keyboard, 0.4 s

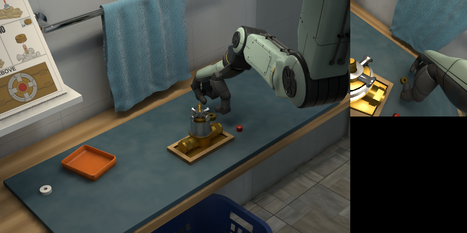R 58 763 1257, 0 100 0, -62 0 79, 23, tips 23 28 129, 22 87 130, 8 53 89, -13 48 79. Camera 814, -3 53 85, 100 6 0

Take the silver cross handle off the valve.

> a12 r59 s44 e15 x1
